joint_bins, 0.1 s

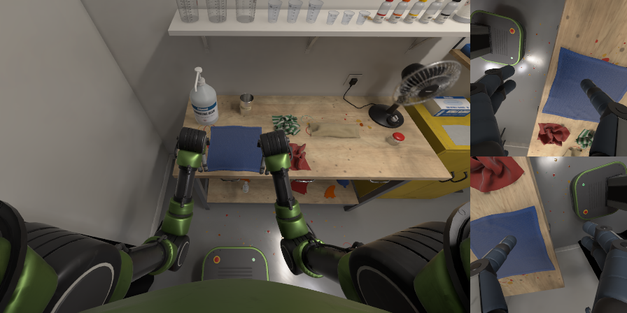R joints -17 4 124 -17 -91 -159, 496 -131 1103, 0 0 -100, -98 18 0, 95, tips 0 -56 145, 12 56 147, -12 56 147. L joints -14 5 122 -14 -89 -163, 508 139 1103, 0 0 -100, 99 12 0, 95, tips 0 56 146, 12 -55 146, -12 -56 146. Torso joints 779. Base. Head 0 58. Camera 103 -1 1770, 53 0 -85, 0 -100 0

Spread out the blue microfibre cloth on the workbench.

129 129 126 129 129 127 183 128 132 128 128 125 128 128 124 128 128 129 126 128 129 128 183 128 125 128 128 132 128 128 132 128 128 128 128 128 128 128
